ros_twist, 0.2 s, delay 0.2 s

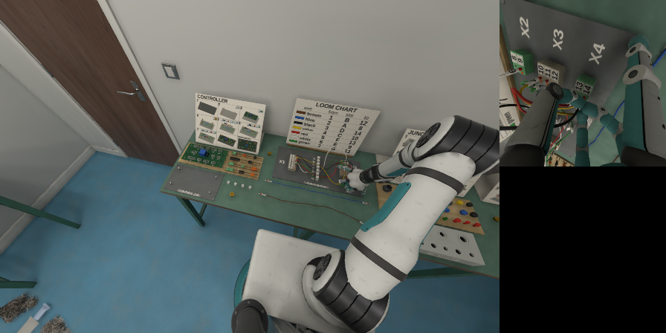R 591 -181 898, 30 15 -94, -77 63 -14, 0, tips 0 -8 134, 100 -32 140, 4 4 130, -7 8 134, -89 -29 145. Base. Camera 11 204 1761, 53 14 -83, 25 -97 0

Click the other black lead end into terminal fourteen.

twist: {linear: {x: 0.002, y: 0.004, z: 0.000}, angular: {x: 0.00, y: 0.00, z: 0.00}}
gripper: {position: 0.000}
thumb: {thumb_x: 0.000, thumb_y: 0.000, thumb_z: 0.000}
index: {index_x: 0.000, index_y: 0.000, index_z: 0.000}
middle: {middle_x: 0.000, middle_y: 0.000, middle_z: 0.000}
ring: {ring_x: 0.000, ring_y: 0.000, ring_z: 0.000}
little: {little_x: 0.000, little_y: 0.000, little_z: 0.000}
cmd_vel: {linear: {x: 0.000, y: 0.000}, angular: {z: 0.00}}
